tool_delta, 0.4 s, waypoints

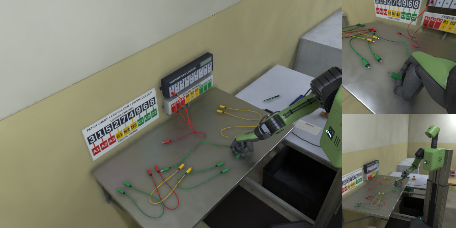R 228 1033 885, -25 89 -37, -83 0 56, 0, tips 18 36 105, 19 57 108, 7 45 63, -10 44 56. Base. Camera 1030, -5 65 76, 100 8 0

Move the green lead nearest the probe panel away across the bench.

R497496500501501500499t503521487i505479484m500500500r500500500 B500500500
